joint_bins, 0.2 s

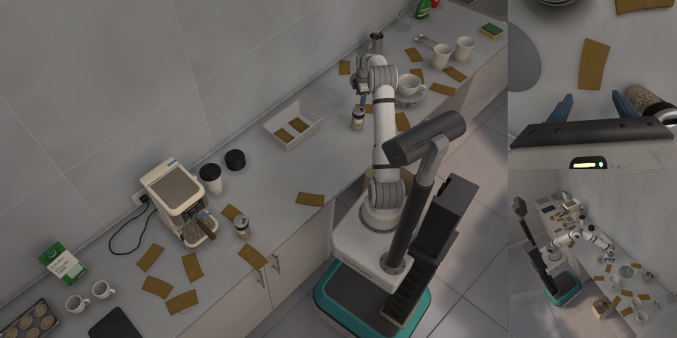R joints 51 47 78 0 56 84, 461 -497 77, 0 1 -100, -70 71 1, 74. Torso joints 543. Base. Camera -223 855 1534, 45 -40 -80, -76 -65 -11

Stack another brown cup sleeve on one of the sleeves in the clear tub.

135 131 126 127 127 154 172 128 128 128 128
